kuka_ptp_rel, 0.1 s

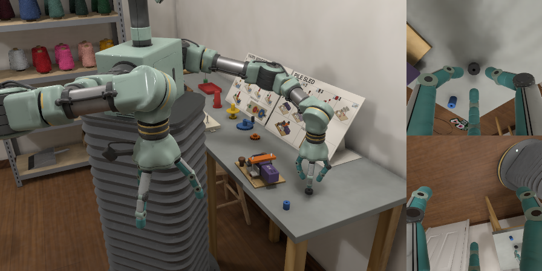R joints 7 101 6 115 -115 119 75, 327 -484 290, 0 0 -100, 0 100 0, 142, tips 0 -82 147, 71 41 147, -71 41 147. L joints 80 10 -94 61 -126 96 54, 596 54 60, 0 0 -100, 86 51 0, 42, tips 0 29 146, 25 -14 146, -25 -15 146. Torso joints 411. Base. Camera 648 -1017 732, -34 83 -44, 93 37 -3

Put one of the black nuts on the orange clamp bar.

L: PTP_REL {A1 -0.89, A2 -0.29, A3 -0.04, A4 -0.78, A5 -0.21, A6 -0.85, A7 0.00}
L: GRIP(42.0)
